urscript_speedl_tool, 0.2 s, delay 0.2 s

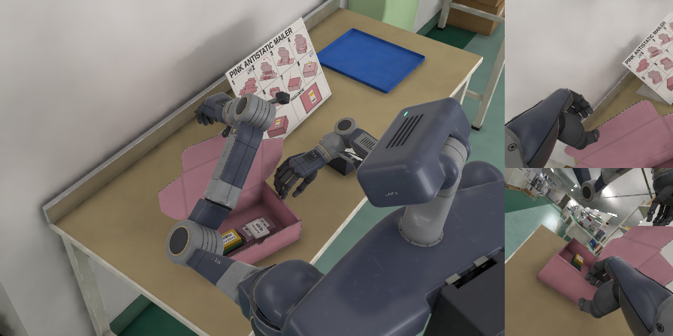R 113 1163 1101, -43 87 -23, -71 -49 -50, 36, tips 15 22 124, 21 74 125, 4 71 125, -12 72 122, -28 74 109. L -73 895 1077, -17 95 26, 53 31 -79, 32, tips 15 -24 124, 21 -70 125, 4 -71 126, -12 -71 122, -28 -73 109. Base. Camera 1241, 0 69 72, 100 -1 0

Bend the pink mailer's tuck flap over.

speedl(in_tool([-0.001, 0.001, 0.003, 0.00, 0.00, 0.00]), a=5) # right
rq_move(171) # right
set_thumb([0.000, 0.000, 0.000]) # right
set_index([-0.003, -0.021, 0.002]) # right
set_middle([0.000, 0.000, 0.000]) # right
set_ring([0.000, 0.000, 0.000]) # right
set_little([0.000, 0.000, 0.000]) # right
speedl(in_tool([-0.005, -0.003, -0.002, 0.00, 0.00, 0.00]), a=5) # left
rq_move(169) # left
set_thumb([0.000, 0.000, 0.000]) # left
set_index([0.000, 0.000, 0.000]) # left
set_middle([0.000, 0.000, 0.000]) # left
set_ring([0.000, 0.000, 0.000]) # left
set_little([0.000, 0.000, 0.000]) # left
set_base([0.000, 0.000, 0.00])
